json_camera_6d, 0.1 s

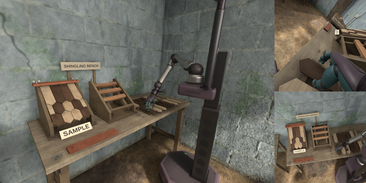R 125 161 1255, -3 97 24, -71 15 -69, 63, tips 15 8 124, 23 86 126, 6 86 125, -10 41 66, -21 39 59. Base. Camera 1264, 4 -97 -25
{"arm": {"position": [0.125, 0.161, 1.255], "rotation": [0.702, 0.197, -0.684, -0.711, 0.148, -0.687], "gripper": 0.063, "thumb": [0.015, 0.008, 0.124], "index": [0.023, 0.086, 0.126], "middle": [0.006, 0.086, 0.125], "ring": [-0.010, 0.041, 0.066], "little": [-0.021, 0.039, 0.059]}, "base": [0.000, 0.000, 0.000]}

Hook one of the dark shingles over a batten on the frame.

{"arm": {"position": [0.125, 0.162, 1.255], "rotation": [0.701, 0.198, -0.685, -0.712, 0.148, -0.686], "gripper": 0.063, "thumb": [0.015, 0.007, 0.124], "index": [0.023, 0.086, 0.126], "middle": [0.006, 0.087, 0.125], "ring": [-0.010, 0.040, 0.065], "little": [-0.021, 0.039, 0.059]}, "base": [0.000, 0.000, 0.000]}
